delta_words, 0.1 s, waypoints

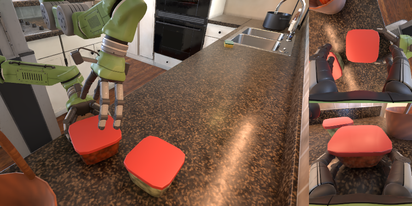R -171 408 403, 50 32 -81, -85 0 -53, 108, tips 18 -63 148, 18 61 147, -18 53 147, -18 -55 147. L -132 295 378, -28 92 -26, -54 7 84, 126, tips 19 77 145, 18 -77 144, -18 -78 144, -18 77 144. Camera 1354, 3 58 82, 100 -5 0

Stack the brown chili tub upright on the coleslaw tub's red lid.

R up 17 away 1 tipaway 0 close 15t500532501i500447495m500461495r500539496 L right 20 up 21 away 16 tipnear 3 ccw 1 tipright 1t500499500i500500500r500500500
